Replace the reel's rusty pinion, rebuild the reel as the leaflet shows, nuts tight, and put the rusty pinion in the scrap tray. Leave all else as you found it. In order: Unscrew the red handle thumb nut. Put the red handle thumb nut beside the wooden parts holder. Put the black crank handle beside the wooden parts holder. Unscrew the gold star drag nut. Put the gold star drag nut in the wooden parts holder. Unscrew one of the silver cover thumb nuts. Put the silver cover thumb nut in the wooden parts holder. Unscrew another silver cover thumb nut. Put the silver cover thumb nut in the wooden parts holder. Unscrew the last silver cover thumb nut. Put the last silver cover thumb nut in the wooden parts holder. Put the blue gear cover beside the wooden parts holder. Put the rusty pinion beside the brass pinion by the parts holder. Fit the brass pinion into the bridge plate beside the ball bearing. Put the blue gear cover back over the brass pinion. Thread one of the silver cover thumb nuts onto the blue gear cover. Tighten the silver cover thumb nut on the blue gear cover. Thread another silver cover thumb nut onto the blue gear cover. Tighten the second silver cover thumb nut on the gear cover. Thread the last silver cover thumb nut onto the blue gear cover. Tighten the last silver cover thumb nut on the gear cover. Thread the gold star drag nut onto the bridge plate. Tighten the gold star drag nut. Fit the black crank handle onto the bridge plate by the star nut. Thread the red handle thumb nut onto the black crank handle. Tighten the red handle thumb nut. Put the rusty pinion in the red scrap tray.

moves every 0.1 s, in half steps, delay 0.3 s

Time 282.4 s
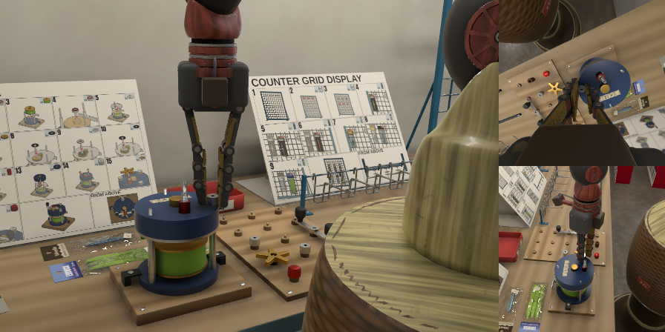C515 R493555419500600500401500486015e537401377

R502496499501616502500
R504496499500618500500
R504496499498618501500
R504496499498618501500
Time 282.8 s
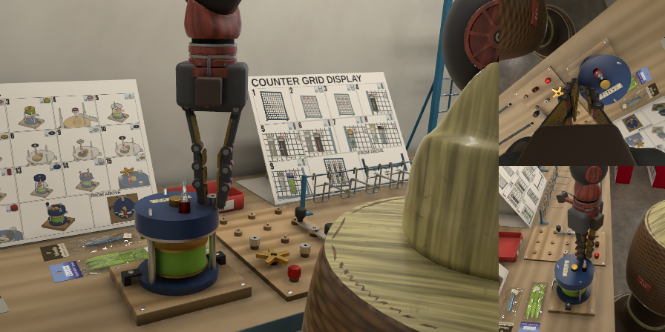C515 R493555419500600500401500516015e537401377

R504496499498618501500
R504496499500618500500
R504496499500618500500
R504496499498618501500
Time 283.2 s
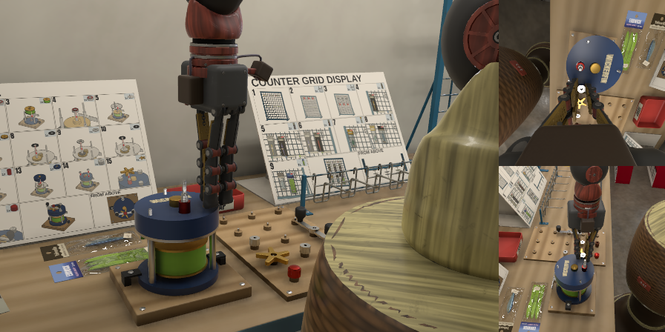C515 R493555419500600500446500584015e538400377

R502496499498618501500
R502496499498618501500
R502496499498618501500
R502496499500618500500
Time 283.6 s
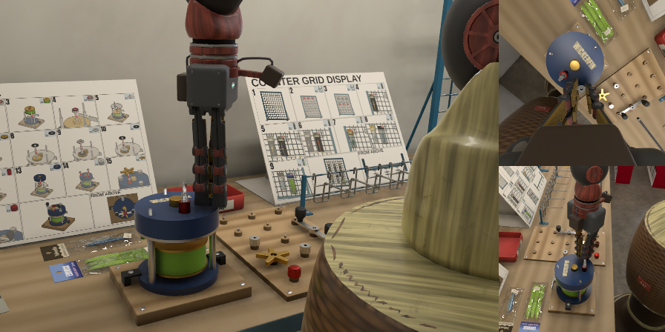C515 R493555419500600500525500597015e538400377

R502496499500618500500
R502496499500618500500
R502496499499618503500
R502498499499618503500
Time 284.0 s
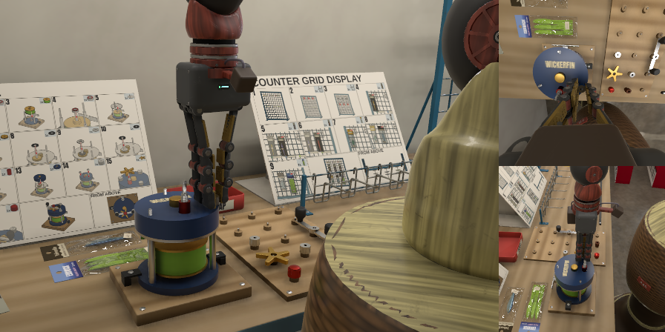C515 R493555419500600500589500546015e537400377

R502496499500620500500
R502496499500618500500
R502496499500618500500
R502498499500618500500
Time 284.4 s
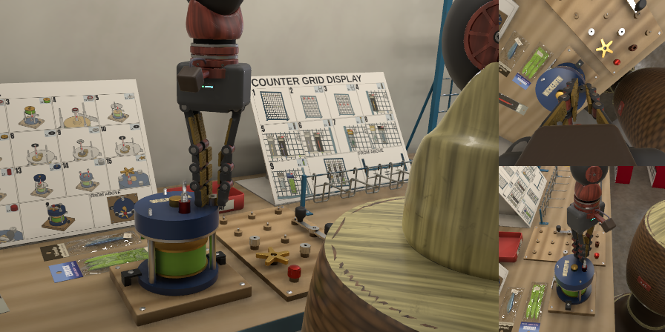C515 R493555419500600500594500466015e537400377

R502498499500618500500
R502498499500618500510
R502498499500618500507
R502498499500612500500
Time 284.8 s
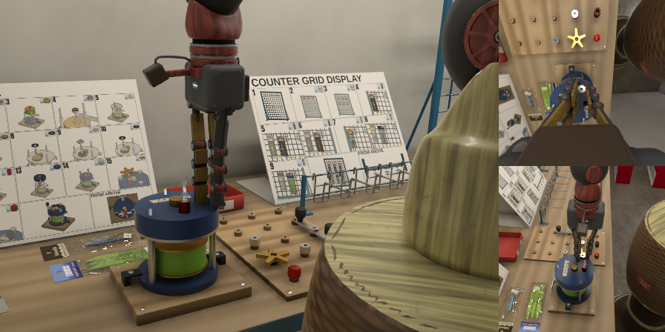C515 R493555419500600500538500407015e537400377

R502496499500572500500
R502496499500530500500
hold
R502498499
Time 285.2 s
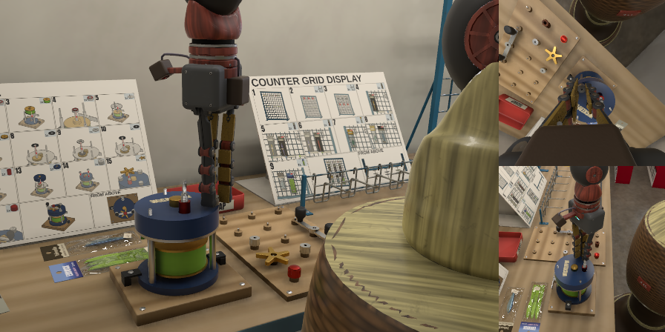C515 R493555419500600500458500409016e537401377

hold
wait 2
R502498499501454502500
R502498499501406502500
R504496499500382500500
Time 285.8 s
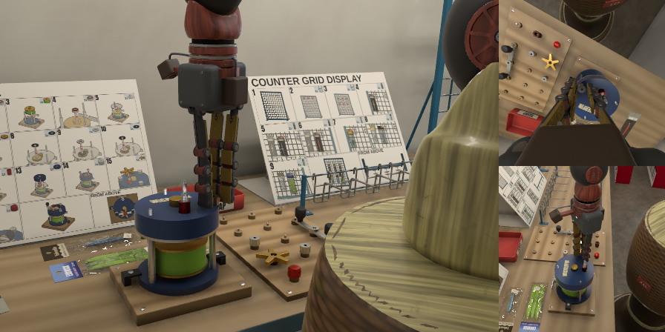C515 R493555419501600500447500416022e537401377

R504496499500382500500
R502496499500382500500
R502498499500382500500
R502498499502382499500
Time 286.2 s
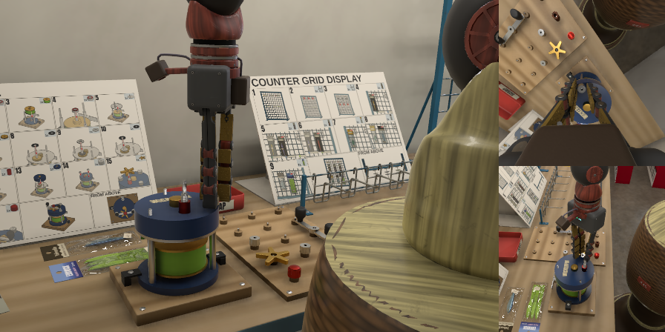C515 R493555419500600500485500401022e537400377

R502498499502382499500
R502496499500382500500
R502496499500382500500
R503498501500382500500
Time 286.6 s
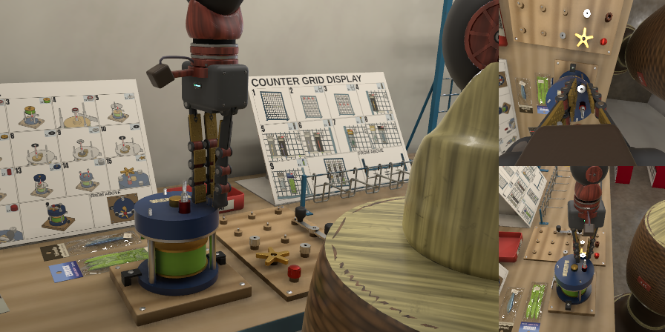C515 R493555419500600500563500422022e537401377

R503498501500382500500
R502498499500382500500
R502498499500380500500
R502498499502380499500
